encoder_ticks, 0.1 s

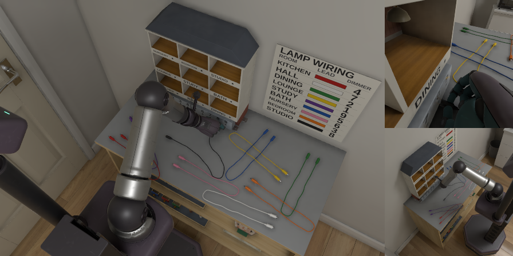R joints -17 64 -2 90 98 -41 5, 637 12 18, 49 2 -87, 4 -100 1, 0, tips 18 36 106, 18 57 108, 6 45 63, -10 43 56, -22 42 51. Torso joints 734. Base. Camera -88 -370 1327, 43 30 -85, 51 -86 -5
1859,2774,2021,3068,3168,1578,2105,0,18,36,106,18,57,108,6,45,63,-10,43,56,-22,42,51,734,0,0,2048

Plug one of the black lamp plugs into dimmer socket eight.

1866,2778,2025,3049,3176,1575,2086,0,22,55,95,24,38,94,7,44,63,-10,43,56,-22,42,51,734,0,0,2048
